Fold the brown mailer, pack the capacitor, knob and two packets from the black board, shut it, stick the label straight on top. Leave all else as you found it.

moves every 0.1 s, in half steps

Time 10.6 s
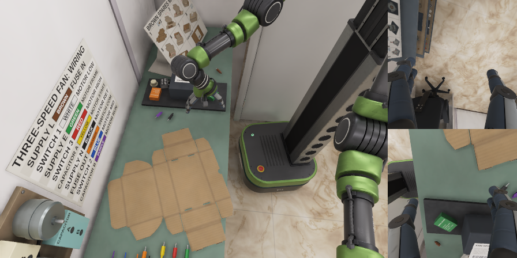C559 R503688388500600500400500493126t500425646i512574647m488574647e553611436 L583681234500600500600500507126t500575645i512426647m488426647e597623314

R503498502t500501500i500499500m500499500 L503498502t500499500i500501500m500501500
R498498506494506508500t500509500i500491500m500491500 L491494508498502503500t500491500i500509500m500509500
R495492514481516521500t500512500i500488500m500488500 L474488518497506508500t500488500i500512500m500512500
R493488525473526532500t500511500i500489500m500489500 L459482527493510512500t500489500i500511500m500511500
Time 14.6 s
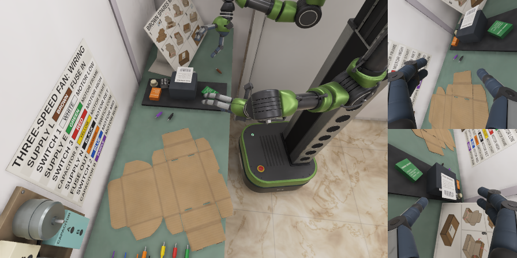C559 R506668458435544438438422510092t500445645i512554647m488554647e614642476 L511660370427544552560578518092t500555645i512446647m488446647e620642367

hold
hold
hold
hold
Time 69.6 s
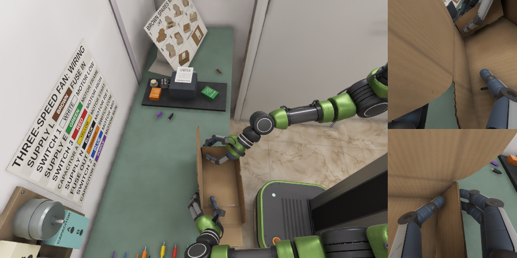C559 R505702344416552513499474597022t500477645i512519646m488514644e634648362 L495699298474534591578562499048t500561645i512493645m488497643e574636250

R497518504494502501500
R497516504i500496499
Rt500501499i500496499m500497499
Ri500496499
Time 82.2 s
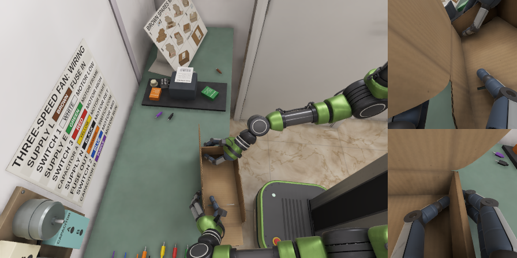C559 R503708345417554512501479598006t500488643i512513647m488510646e631648361 L496700298474534591578563499043t500555645i512491645m488497643e575637251

R494478503485488506500
R496476502476490503500
R500480504468490502500
R503490506468490502500
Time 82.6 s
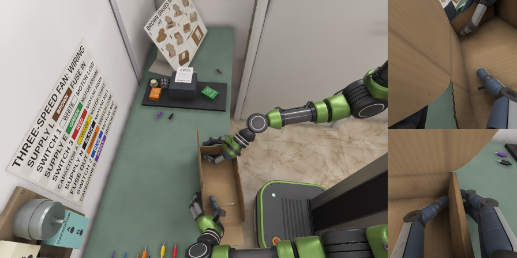C559 R502706344416553508501487599009t500487643i512514647m488513647e631648362 L495700298474534591579562499043t500554644i512491645m488497643e575637251

R503498508472488501500
R503506506480488502500
R503510506t500504499
R505514505495488505500
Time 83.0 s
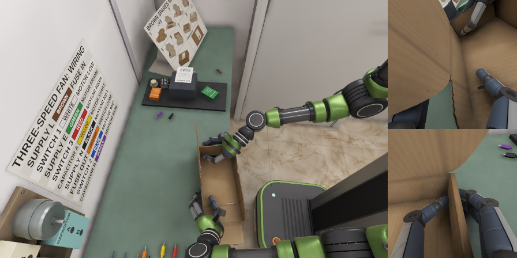C559 R501707344415553502502499600011t500487643i512515648m488516648e630648362 L495701298474534591578562499042t500554644i512491645m488497643e575637251

R505518505
R504524503499486504500
R504528503499486504500
R506528503m500487496
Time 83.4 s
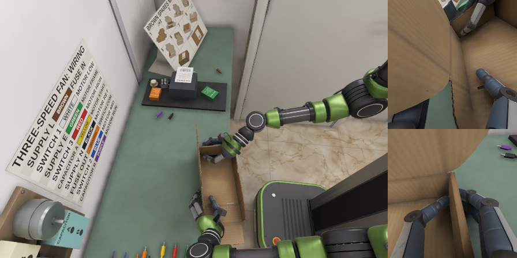C559 R501707344415553503502498600010t500488643i512515648m488515648e629648362 L495701298473533590578563499042t500553645i512491646m488497643e575637251

hold
hold
hold
R502520504495486495500
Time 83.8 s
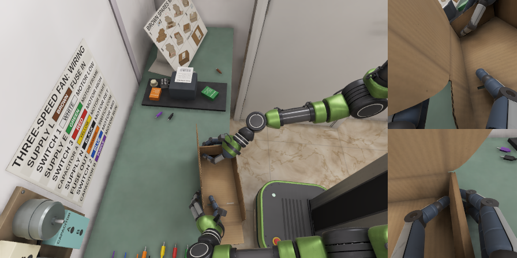C559 R501707344415553504502495600009t500488643i512515648m488514648e629648362 L495701298473533590577563499042t500553645i512490646m488497643e575637251

R500514504498486486500
R497508504501486480500
R495502505501484476500
R495500505491486479500
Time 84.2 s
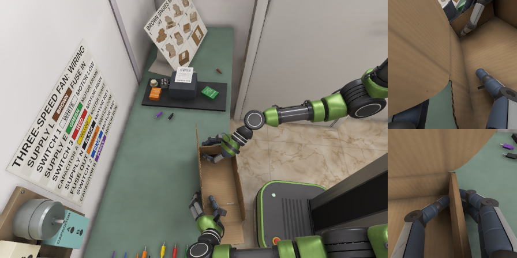C559 R501707345420560503499493600008t500488643i512514647m488513648e628648362 L495701298474534590578563499042t500553645i512490646m488497643e575637251

R495498505482490484500i500491497
Ri500493498m500491497
Ri500495498m500492497
R498500498496496499500t500504498
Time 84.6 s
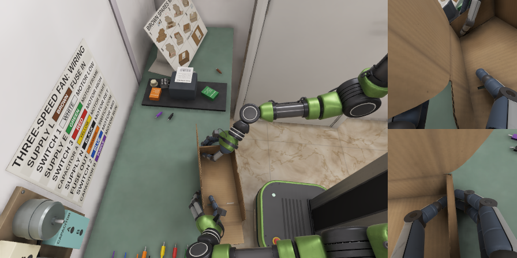C559 R501707345424565496495500600007t500487643i512511646m488511647e625647362 L495701298474534590578563499042t500553645i512491646m488497643e575637251

hold
hold
Ri500496499
hold
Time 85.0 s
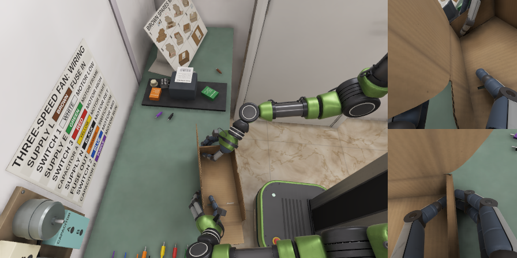C559 R501707345424565495494501600007t500487643i512511646m488511647e625647362 L495701298474534590578563499042t500553645i512491646m488497643e575637251

R500502496499500508500
R500504496500500516500
R500508496500500516500i500496499
R500514496502500514500
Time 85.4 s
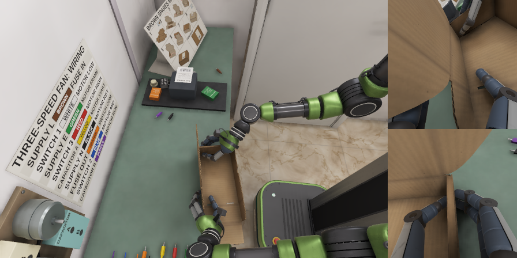C559 R501707345421561494494501600006t500488643i512511646m488511647e625647362 L495701298474534590578563499042t500553645i512491646m488497643e575637251

R501522496500500512500
R501526496500500512500t500504499i500495499m500491497
R501530496500500512500t500503499i500492497m500490496
R501534496
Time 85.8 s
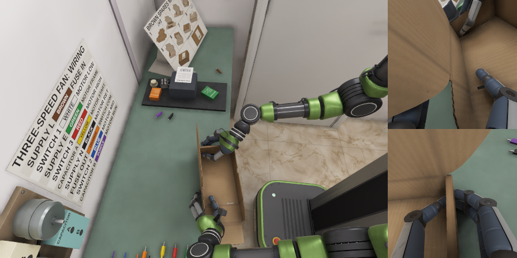C559 R501707346421561495494500600005t500488643i512510646m488510647e625647362 L495701298473534590577564499042t500553645i512491646m488497643e575637251

R503534496500498514500
hold
hold
R503536494
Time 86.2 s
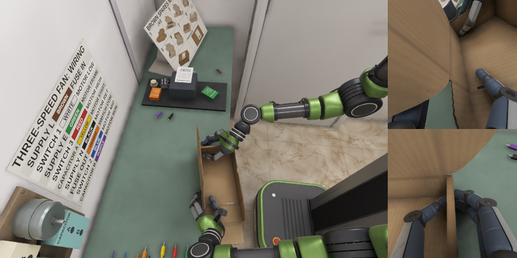C559 R500707346419559496492496600005t500487643i512510646m488509646e625647362 L496701298473534590577564499041t500553645i512491646m488497643e575637251

hold
hold
R505538493493504509500 Lt500510499
R505540493495502511500t500504499i500494498
R505542493497502510500
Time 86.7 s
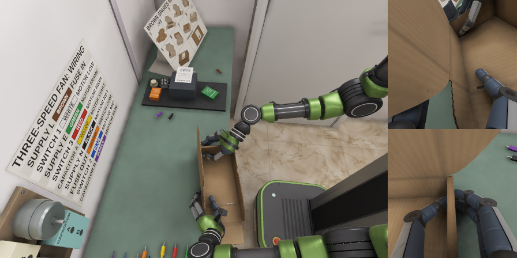C559 R500707346419558497492494600005t500487643i512510646m488509646e625647362 L496701298473534590577564499041t500552645i512490646m488497643e575637251

R505544493497502510500m500493497 Lt500510499
hold
hold
R505546493493506509500
hold
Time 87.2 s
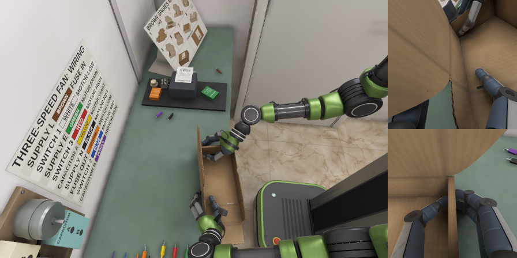C559 R500707346419558497491492599005t500487643i512511646m488509646e625647362 L496701298473534590577564499041t500552645i512490646m488497643e575637251

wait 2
R505548495
R505552495493506509500
R507554495495506509500
R507556495497506508500
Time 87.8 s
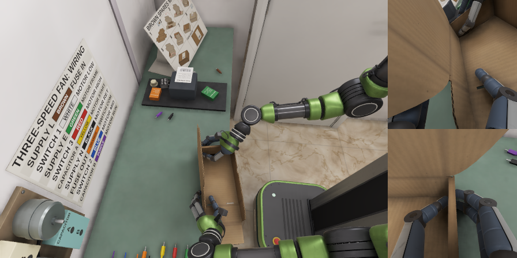C559 R500707346418558498491491599005t500487643i512511647m488509646e625647362 L496701298473534590577564499041t500552645i512490646m488497643e575637251

R508560497
R508562497
R508562497495508509500
Rt500503499
